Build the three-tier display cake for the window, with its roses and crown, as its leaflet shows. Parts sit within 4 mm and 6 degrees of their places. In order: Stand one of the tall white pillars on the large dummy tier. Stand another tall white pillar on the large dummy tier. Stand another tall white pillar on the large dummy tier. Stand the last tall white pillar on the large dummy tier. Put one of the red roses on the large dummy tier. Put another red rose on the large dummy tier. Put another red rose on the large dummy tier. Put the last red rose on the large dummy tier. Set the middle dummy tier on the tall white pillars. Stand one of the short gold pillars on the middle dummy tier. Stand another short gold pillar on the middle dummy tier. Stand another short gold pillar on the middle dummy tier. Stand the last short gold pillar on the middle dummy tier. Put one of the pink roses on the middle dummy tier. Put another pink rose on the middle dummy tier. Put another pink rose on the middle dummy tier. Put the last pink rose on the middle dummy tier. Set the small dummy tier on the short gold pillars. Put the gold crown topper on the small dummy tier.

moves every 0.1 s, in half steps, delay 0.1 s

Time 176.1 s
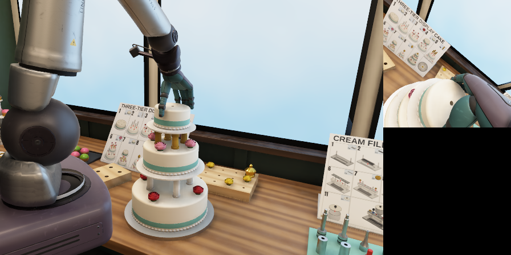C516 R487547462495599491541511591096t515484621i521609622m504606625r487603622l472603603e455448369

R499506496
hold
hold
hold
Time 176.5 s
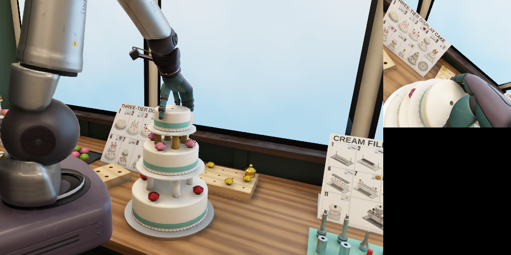C516 R487549462495599490541511591096t515484621i521609622m504607625r487603622l472603603e455449369

R500500497t499505501i500493503m500496501
Rt500501500i500499500m500499500
Rt500498499i500501499m500502499r500502500l500501499
Rt500496498i500503498m500504498r500505499l500503498
Rt504494497i500506496m500510494r500511495l500510493
Rt500494496i500507495m500509494r500510495
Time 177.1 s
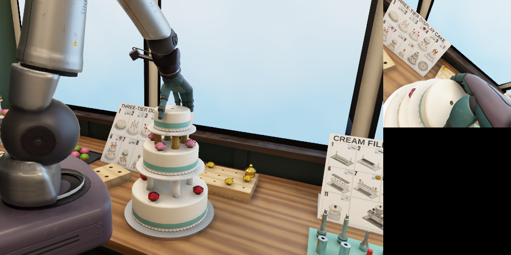C516 R487549462495599490541511591096t516480619i521613620m504610624r487607621l473602603e455449369

Rt498498498i500503498r500508495
Rr500504497
R498488497t499501501i500499501l499504497
R500464497
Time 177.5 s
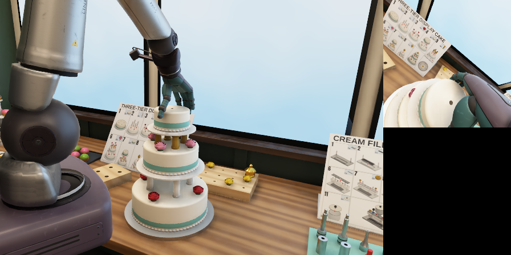C516 R487549462495599490541511591096t515477616i521617617m504618618r487617615l473611598e456449369

R500442497r500501500l499503497
R498432497
R498442497
R498464497
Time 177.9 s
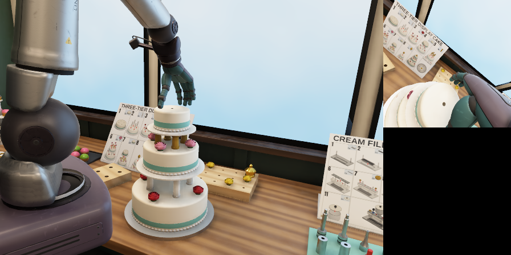C516 R487540462496599491541510591096t515477617i521617617m504618618r487618615l472612597e451448367

hold
hold
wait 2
Ri500499501m500499500r500499500
Rt500503502i501495504m501497502r500481504l500497502
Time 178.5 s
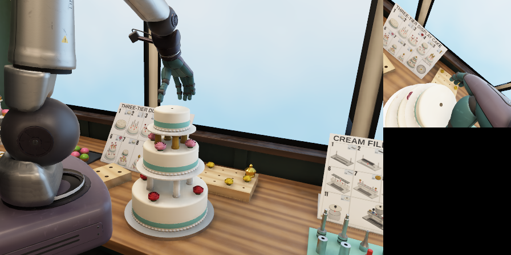C516 R487537462495599490541511591096t515477617i521617617m504618618r487618615l472611597e449448366

Rt500507505i502491506m502493505r501442494l502466510
Rt500510505i502491505m502491506r502429467l505437494
Rm501492505r502449450l506437464
Ri501497502r502481460l504466454
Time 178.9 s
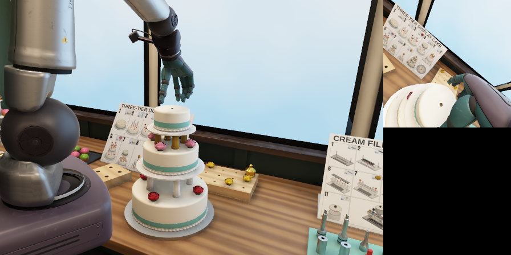C516 R487537462495599490541511591096t515486622i523607623m506609625r489543585l477546591e449448366

Rl501493470
Rl501500492
R502496499t500508501i500496501m500495499r500500498l501500497
R515484507501502502500t500518502i500488501m500488500
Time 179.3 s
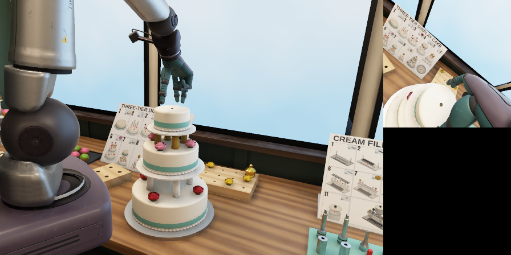C516 R487537462495599490541511591096t515490623i524603625m506605625r490540567l479539562e449448366

R532470517504506502500m500488500
R561472537506514505500t500513500i500493499m500488500
R588488558507520507500t500504500i500493499m500488500
R606510569509524509500i500496500m500499500
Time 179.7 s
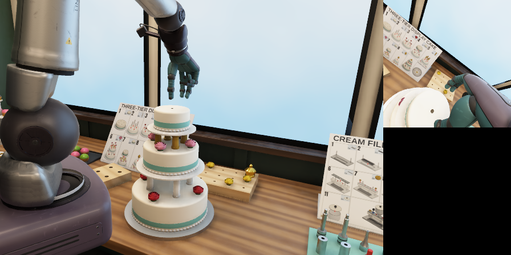C516 R493533467493600493545509589069t515507624i524591626m506591625r490540566l479539560e452448367

R613528572510526510500t500507500i500499500m500499500r500500499l500501499
R610540571511526509500t500503500i500497500m500496500r500501500e603546562
R609546570513524508500m500495500r500500501e595552565
R606554569513524508500i500496500m500496500r500500501e586556566
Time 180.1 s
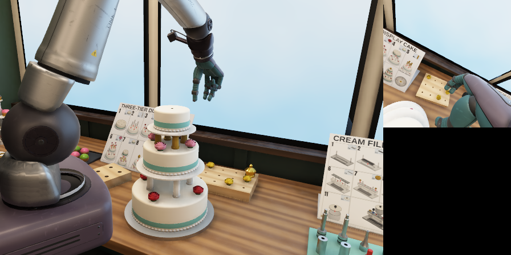C516 R512538480486599500557508582060t515511625i524587626m506586625r490541566l479539559e470454377

R605558568512524506500t500505500i500499500r500499500e576560569
R601564566512524506500t501513499i500496500m500495499r500500497l500500498
R598568565513522505500t500499500i500499500m501500500r500500499l500499500
R597574564513522505500r500500501
